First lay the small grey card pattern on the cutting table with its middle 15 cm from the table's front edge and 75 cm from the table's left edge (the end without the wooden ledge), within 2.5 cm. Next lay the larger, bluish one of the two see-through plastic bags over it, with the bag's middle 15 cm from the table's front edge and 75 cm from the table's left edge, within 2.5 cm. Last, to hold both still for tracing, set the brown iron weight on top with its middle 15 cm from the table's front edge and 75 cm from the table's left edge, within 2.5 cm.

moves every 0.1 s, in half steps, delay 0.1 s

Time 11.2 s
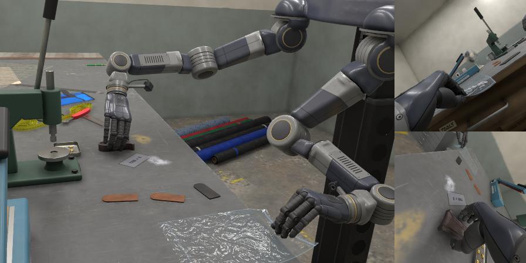C519 R446608532478597490541500409054t515514624i521582625m504584625r488584622l472585609e508558601 L550612434425562478559579518000t515459625i522449626m504450625r488453622l473451609e567587509

hold
R502498500
hold
Rt500505500i500495500m500495500r500495500l500495500
hold
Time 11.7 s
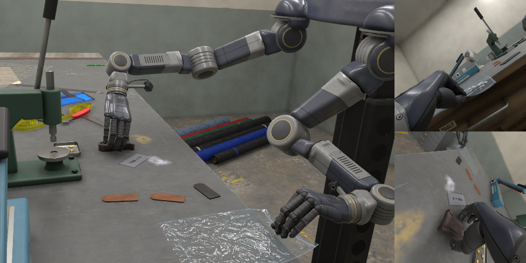C519 R446608532478597490541500409056t515512624i521583625m504583625r488584622l472585609e508558601 L550612434425562478559579518000t515459625i522449626m504450625r488453622l473451609e567587509

Rt500505500i500495500m500495500r500495500l500496500
Rt500504500i500495500m500495500r500495500l500496500
Rt500504500i500495500m500495500r500495500l500496500
Ri500495500m500495500r500495500l500496500
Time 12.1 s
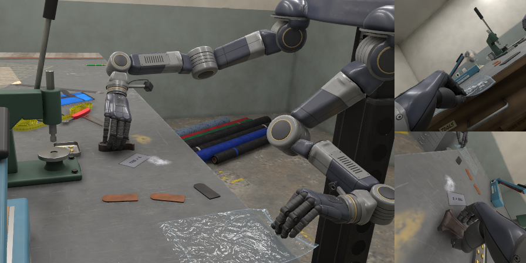C519 R446608532478597490541500409044t515517624i521576625m504576625r488577622l472579609e508558601 L550612434425562478559579518000t515459625i522449626m504450625r488453622l473451609e567587509

Rt500503500i500495500m500495500r500495500l500495500
Rt500503500i500495500m500495500r500495500l500495500
Rt500503500i500495500m500495500r500495500l500495500
Rt500504500i500499500m499500500r500495500l500495500
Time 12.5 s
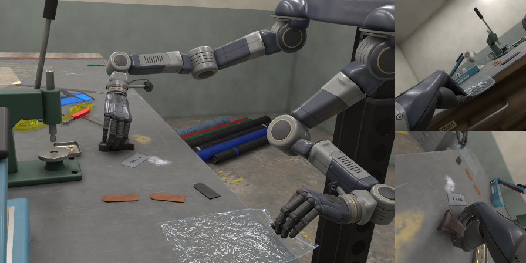C519 R446608532478597490542500409035t515520624i521570626m504571625r488571622l472573609e508558601 L550612434425562478559579518000t515459625i522449626m504450625r488453622l473451609e567587509

Rt501511498i500494499m500497499r500495500l500495500
Rt502525493i500487496m500494497
Rt503534488i499481494m501490496r500495498
Rr500494498
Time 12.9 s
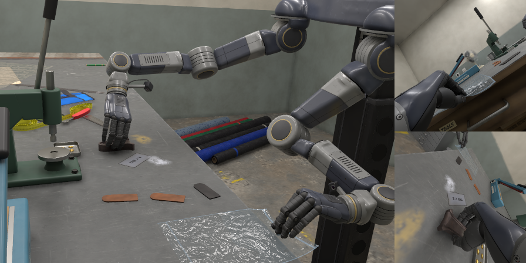C519 R446608532478597490542500409032t515523624i521569625m504570625r488567622l472567609e508558601 L550612434425562478559579518000t515459625i522449626m504450625r488453622l473451609e567587509

R504492502t503533488i499480494m500489497l500498500 L502490500e503502506
R504478502r500496499 L500472498e510506515
R503464506 L492450497e519512524
R502452516t501533488i500479493e492480519 L483430496e515508525
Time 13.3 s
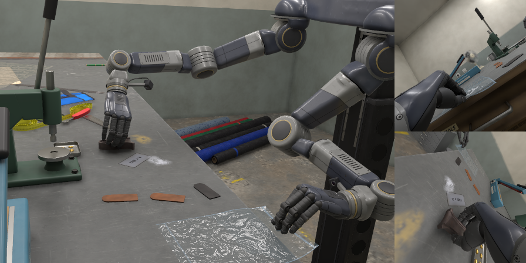C519 R446606532478597490542500409031t517524624i520570626m504569625r487565621l472566609e507557601 L549608433425562478559578518000t515459625i522449626m504450625r488453622l473451609e568588510

R505454532 L473418491500498500500
R505468546 L460412484498496502500
R503484552 L452412481498494502500
R503490554 L448412479
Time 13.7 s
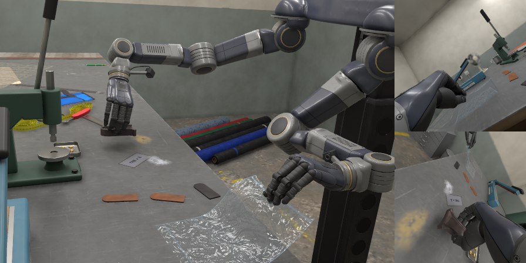C519 R446599540478597490541500409031t517524624i521569626m504569625r487565621l472565609e507555608 L541590431425562476559579518000t515459625i522449626m504450625r488453622l473451609e568587513

R503492550 L448412479500496500500e463466488
R504494544t500533488 L448412479500494500500e460460486
R505494528 L448412479500494502500e463458488
R503494512 L448412479500496502500e462456486
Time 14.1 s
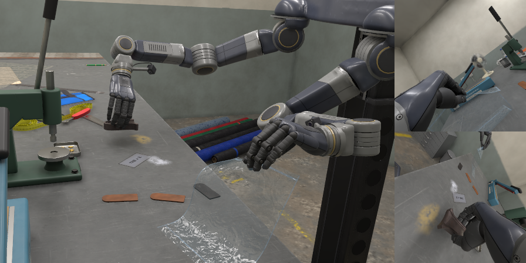C519 R446598550478597490541500409031t517524624i521569626m504569625r487565621l472565609e509557616 L529570426426562474559578521000t515459625i522449626m504450625r488453622l473451609e560580510

L442414486498496502500e465454493
L437420496498496502500e471454507
L431428513500496500500e476458525
Rt499533488r501497499 L427438532e484464538
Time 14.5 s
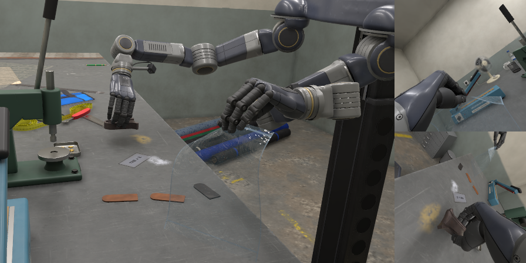C519 R446598551478597490542500409031t516524624i521569626m504569625r487565621l472565609e509557617 L515552424427562472558579522000t515459625i522449626m504450625r488453622l473451609e553570508

L432450539e490472543
L445464536e496480539
L466480524e499490526
L487492509
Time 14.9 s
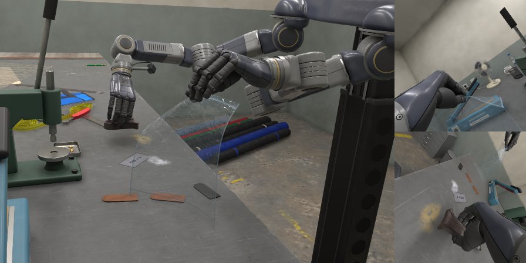C519 R446598551478597490542500409031t515524624i521569626m504569625r488566621l472565609e509557617 L501543431427562471558578523000t515458625i522449626m504450625r488453622l473451609e550563517

hold
hold
hold
hold
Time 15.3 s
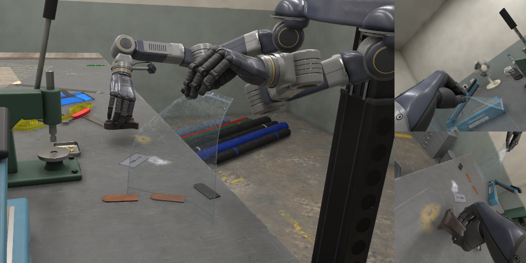C519 R446598551478597490542500409031t515524624i521569626m504569625r488566621l472565609e509557617 L500542432427562471558579523000t515458625i522449626m504450625r488453622l473451609e550563518

hold
R506496501 L506500499
hold
hold
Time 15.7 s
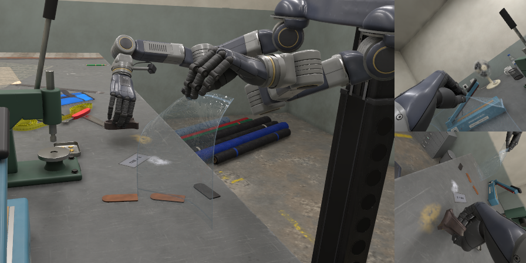C519 R447598551478597490541500409031t515524624i521569626m504569625r488566621l472565609e509557617 L500542432427562471558579523000t515458625i522449626m504450625r488453622l473451609e550563518

hold
hold
hold
hold
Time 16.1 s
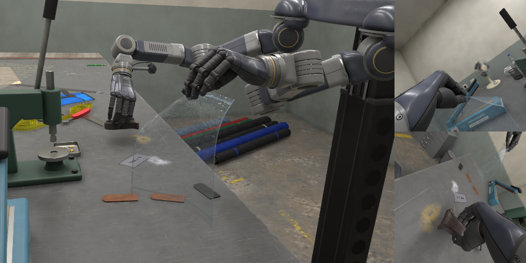C519 R447598551478597490541500409031t515524624i521569626m504569625r488566621l472565609e509557617 L500542432427562471558579523000t515458625i522449626m504450625r488453622l473451609e550563518

hold
hold
hold
hold
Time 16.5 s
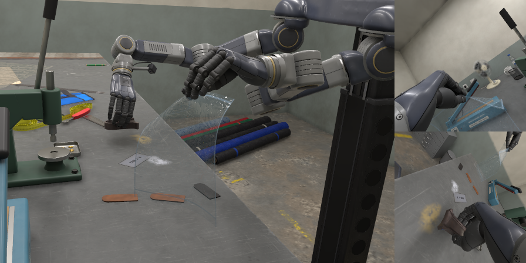C519 R447598551478597490542500409031t515524624i521569626m504569625r488566621l472565609e509557617 L500542432427562471558579523000t515458625i522449626m504450625r488453622l473451609e550563518

hold
Rt499533488m501488496r500497500 L504498498e513530485
Le527558471
Le537566464
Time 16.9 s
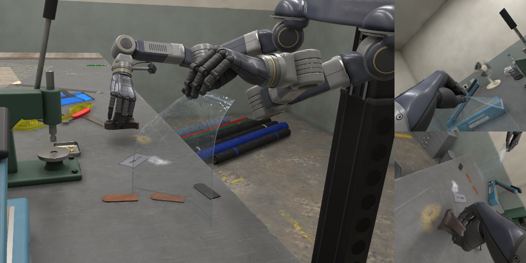C519 R447598551478597490542500409031t515524624i521569625m504569626r488566622l472565609e509557617 L500542432427562471558579523000t515458625i522449626m504450625r488453622l473451609e551566517

Le538562462
Rr500495499 Le538556460
Le538550460
Le540544460
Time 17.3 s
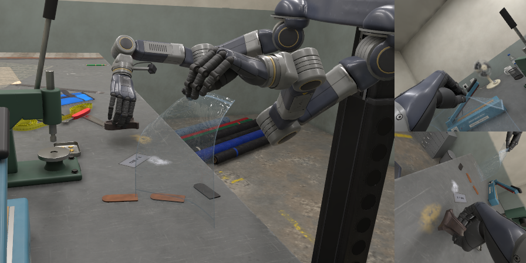C519 R447598551478597490542500409031t514524624i521569625m504570626r488566622l472565609e509557617 L500542432427562471558578523000t515458625i522449626m504450625r488453622l473451609e559579508

Le540540458
Le540534458
Le540530460
R502496500 Le538524460
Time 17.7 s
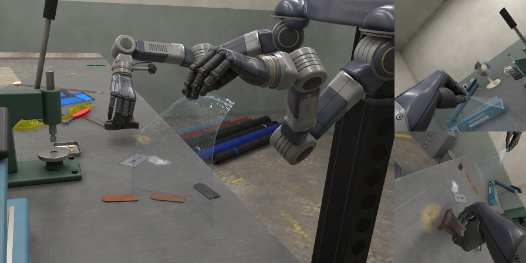C519 R447598551478597490542500409031t514524624i521569625m504570626r488566622l472565609e509557617 L500542432427562471558578523000t515458625i522449626m504450625r488453622l473451609e568588499

L502500502e535520464
Rt501533488 L499498508e520512482
L494498517
L483498532
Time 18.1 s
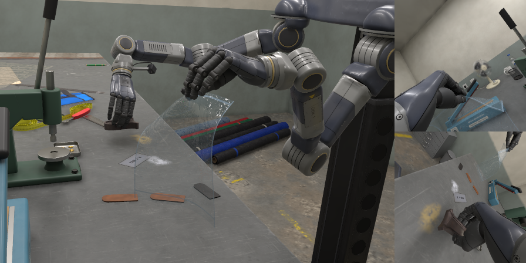C519 R447598551478597490542500409031t514524624i521569625m504570626r488566622l472565609e509557617 L499542433427562471558578523000t515458625i522449626m504450625r488453622l473451609e575592492

L473500547
L462502562
L455502573
L452500579
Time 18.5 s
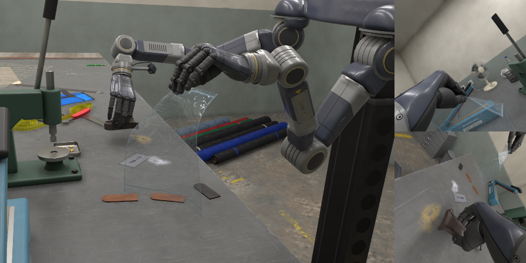C519 R447598551478597490542500409031t514524624i521569625m504570626r488566622l472565609e509557617 L492543444427562471558579523000t515458625i522449626m504450625r488453622l473451609e575593497

L450500581
Rt502533488m501488495r500495498 L450502581
L450502583
L450502581e489490545
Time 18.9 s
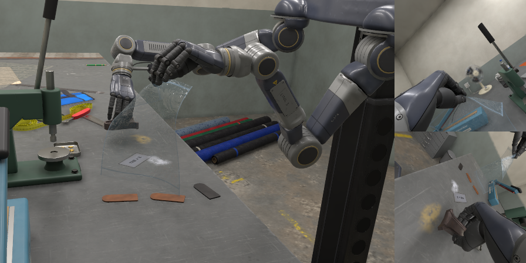C519 R446598551478597490542500409031t515524624i521569625m504569625r488566622l472565609e509557617 L480544462427562471558578523000t515458625i522449626m504450625r488453622l473451609e575593506

L450500581e487486548
L450500581
L450502579
Rr499497499 L453502575
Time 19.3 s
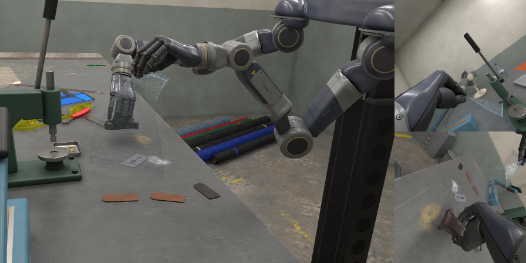C519 R446598551478597490542500409031t515524624i521569625m505569625r488565622l472565609e509557617 L468544481427562471558578523000t515458625i522449626m504450625r488453622l473451609e572590516

L457500571
L464500562
L471504553
L482520542
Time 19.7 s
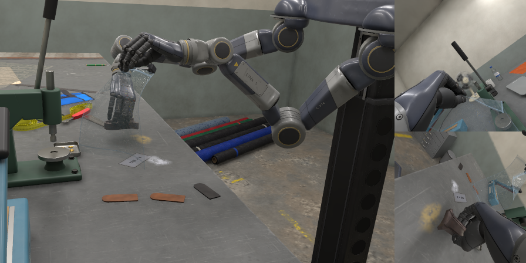C519 R446598551478597490541500409031t515524624i521569625m505569625r487566622l472565609e509557617 L458545496427562471558578523000t515458625i522449626m504450625r488453622l473451609e569586523

L495538535
L511564527
L525580524
L540586520
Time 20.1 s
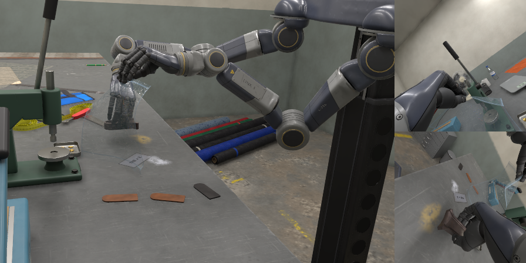C519 R446598551478597490542500409031t515524624i521569625m505569625r487566622l472565609e509557617 L457556504427562471558578523000t515458625i522449626m504450625r488453622l473451609e573588526

L550584519
L558578520
L563576522
L565574524
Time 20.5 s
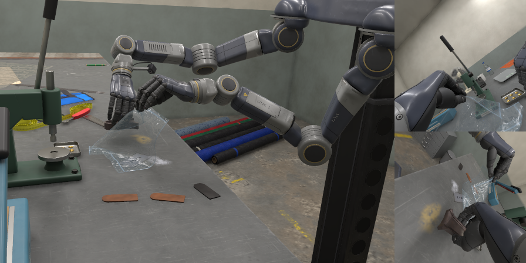C519 R447598551478597490542500409031t515524624i521569625m505569625r487566622l472565609e509557617 L468575509427562471557579523000t515458625i522449626m504450625r488453622l473451609e589598523

L565574524
L565574524
L563572522
L556570520
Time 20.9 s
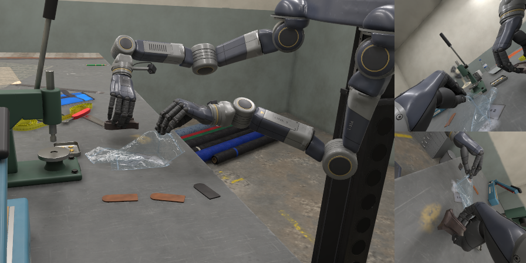C519 R447598551478597490542500409031t515524624i521569625m505569625r487566622l472565609e509557617 L482591514427562471557579522000t515458625i522449626m504450625r488453622l473451609e606604515

L552566519
L550556517
L548546517500500500500
L546528515
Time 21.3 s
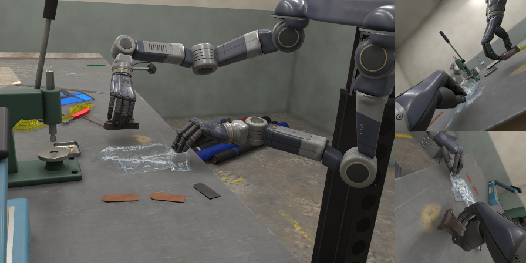C519 R446598551478597490542500409031t515524624i521569625m505569625r487566622l472565609e509557617 L493605518427561471557579522000t515458625i522449626m504450625r488453622l473451609e617606506

L540512514
L525502508
hold
L502498500
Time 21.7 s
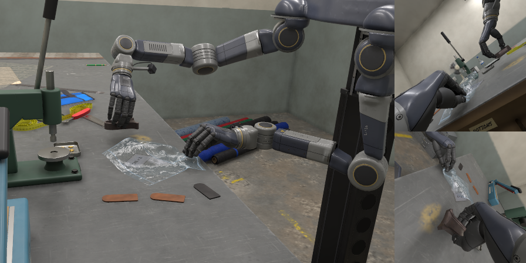C519 R447598551478597490542500409031t515524624i521569625m505569625r487566622l472565609e509557617 L500608521427561471557579522000t515458625i522449626m504450625r488453622l473451609e621605501

hold
hold
hold
hold
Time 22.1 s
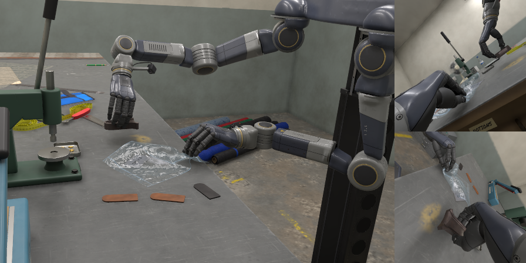C519 R446598551478597490542500409031t515524624i521569625m505569625r487566622l472565609e509557616 L500608521427562471557579522000t515458625i522449626m504450625r488453622l473451609e621605501

hold
hold
hold
hold
hold
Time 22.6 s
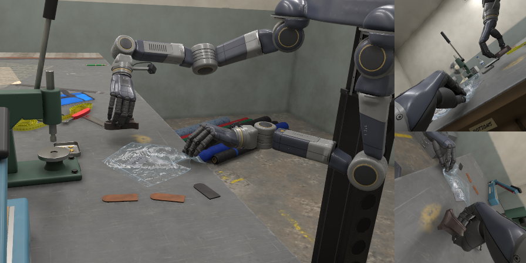C519 R447598551478597490542500409031t515524624i521569625m505569625r487566622l472565609e509557617 L500608521427562471557579522000t515458625i522449626m504450625r488453622l473451609e621605501

hold
hold
hold
hold
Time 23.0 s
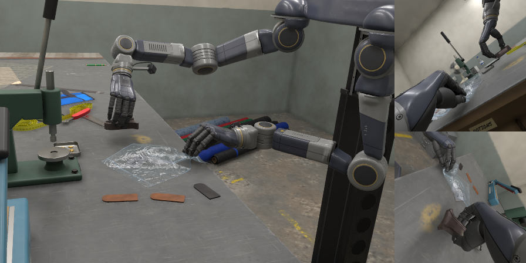C519 R447598551478597490542500409031t515524624i521569625m505569625r487566622l472565609e509557617 L500608521427562471557579522000t515458625i522449626m504450625r488453622l473451609e621605501

hold
hold
hold
hold
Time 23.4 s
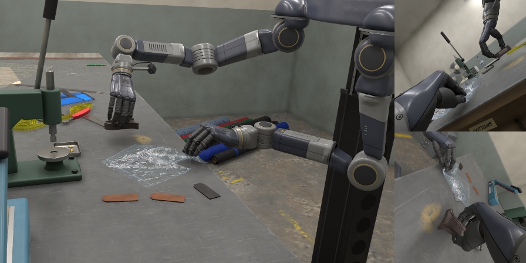C519 R447598551478597490542500409031t515524624i521569625m505569625r487566622l472565609e509557617 L500608521427562471557579522000t515458625i522449626m504450625r488453622l473451609e621605501

hold
R501510508 L500486498
R498526516 L496468496
R496534519 L491450495
R497532512 L485436493
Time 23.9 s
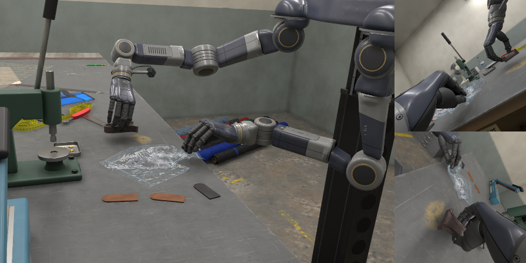C519 R446602554478597490541500409031t515524624i521569625m505569625r487566622l472565609e509558617 L499603520427562471557579522000t515458625i522449626m504450625r488453622l473451609e620606502

R503526506 L475424488
R504516502 L466416483
R502506500 L458412480e450494557
L449412477
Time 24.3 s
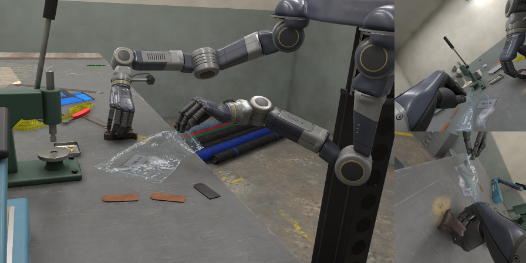C519 R445608555478597490541500409031t515524624i521569625m505569625r487566621l472565609e510561616 L492586517427562471557579523000t515458625i522449626m504450625r488453622l473451609e614605509

L446414479
L445414475
L445414475
L445412475
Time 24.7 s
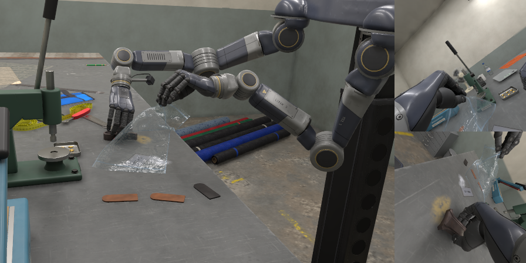C519 R445608555478597490541500409031t515524624i521569625m505569625r487566621l472565609e510561616 L479567513427562471558579523000t515458625i522449626m504450625r488453622l473451609e599601522

L447412473
L453414469
L467424451
L487438431
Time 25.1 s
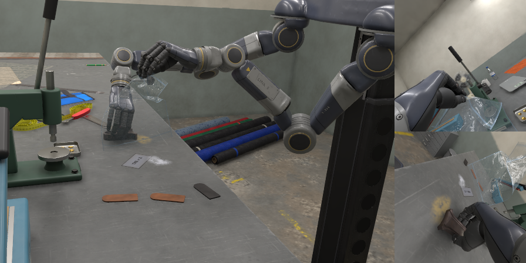C519 R445608555478597490542500409031t515524624i521569625m505569625r487566621l472565609e510561616 L467548506427562471558579522000t515458625i522449626m504450625r488453622l473451609e580592528

L511460414
L531480408
L541492407
L545498409
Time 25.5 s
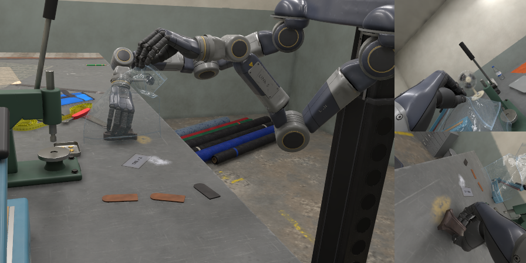C519 R445608555478597490541500409031t515524624i521569625m505569625r487566621l472565609e510561616 L470541488427562471557579522000t515458625i522449626m504450625r488453622l473451609e572588523

L545500411
L543500413
L538498422e497502468
L532498436
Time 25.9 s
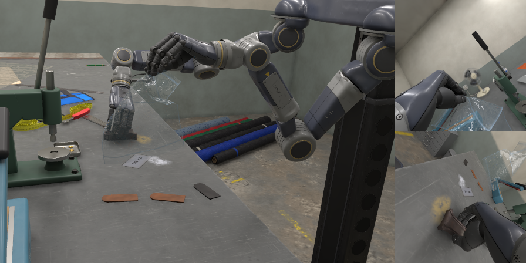C519 R445608555478597490542500409031t515524624i521569625m505569625r487566621l472565609e510561616 L479541468427562471557579522000t515458625i522449626m504450625r488453622l473451609e573591513

L524498455
L515500470
L509498485
Rm500489496r501496499
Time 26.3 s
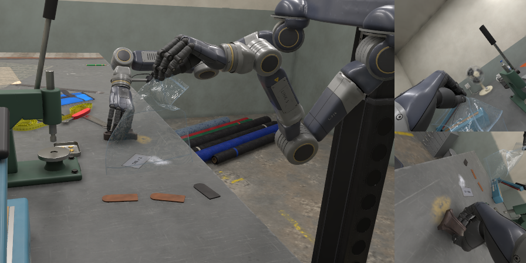C519 R445608555478597490542500409031t515524624i521569625m505569625r487566621l472565609e510561616 L483541459427562471557579522000t515458625i522449626m504450625r488453622l473451609e573591508

L504498500
hold
hold
hold
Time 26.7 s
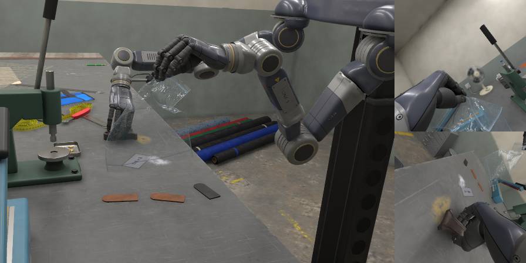C519 R445608555478597490542500409031t515524624i521569625m504569625r488566621l472565609e510561616 L483541459427562471557579522000t515458625i522449626m504450625r488453622l473451609e572591508

hold
hold
hold
hold
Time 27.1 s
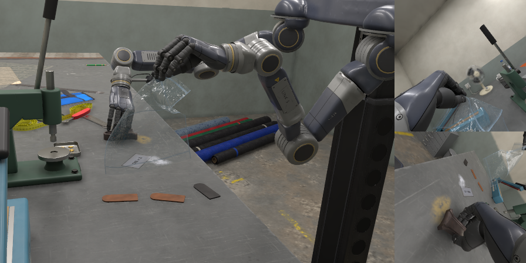C519 R445608555478597490542500409031t515524624i521569625m504569625r488566621l472565609e510561616 L483541459427562471557579522000t515458625i522449626m504450625r488453622l473451609e572591508

hold
hold
hold
hold
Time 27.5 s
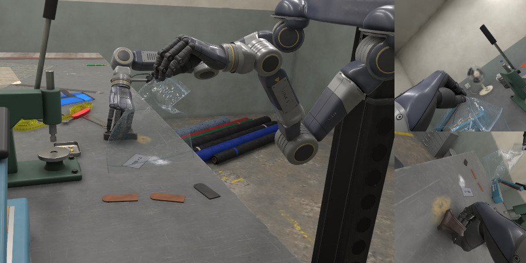C519 R445608555478597490542500409031t515524624i521569625m504569625r488566621l472565609e510561616 L483541459427562471557579522000t515458625i522449626m504450625r488453622l473451609e572591508

hold
hold
hold
hold
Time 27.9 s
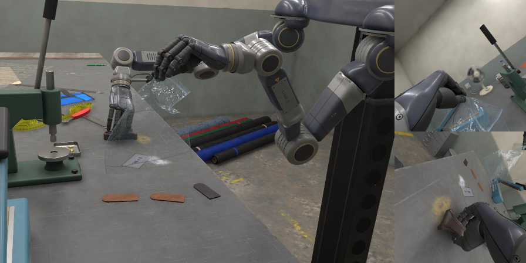C519 R445608555478597490542500409031t515524624i521569625m504569625r488566621l472565609e510561616 L483541459427562471557579522000t515458625i522449626m504450625r488453622l473451609e572591508

hold
hold
hold
hold
hold
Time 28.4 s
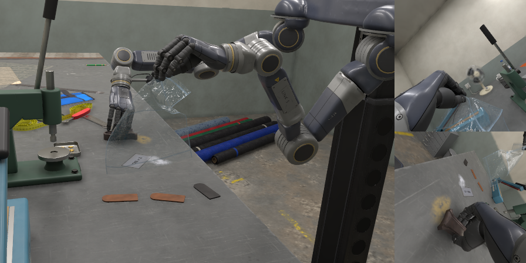C519 R445608555478597490542500409031t515524624i521569625m504569625r488566621l472565609e510561616 L483541459427562471557579522000t515458625i522449626m504450625r488453622l473451609e572591508

hold
R504500500t500517495i500489497m500494498r500498500
Rt501500500i500499500m500499500r500499500
Rt500499500i500502500m500502500r500502500l500502500
Rt500498500i500503500m500503500r500504500l500503500
Rt500498500i500504500m500504500r500505500l500505500
Rt500493500i500507500m500507500r500510500l500512500
